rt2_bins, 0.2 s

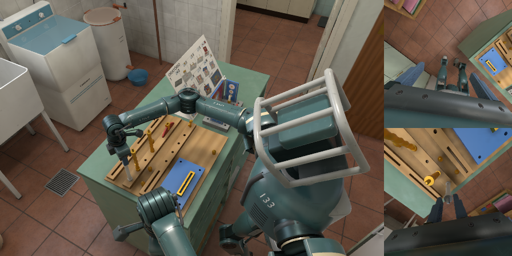R 579 -276 182, 0 0 -100, -49 87 0, 26. L 391 145 400, 0 0 -100, 0 -100 0, 110. Base. Camera 331 391 1108, -3 -66 -75, -100 5 -1

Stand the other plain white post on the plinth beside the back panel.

0 128 129 128 128 128 128 255 128 128 128 128 128 128 0 128 128 128
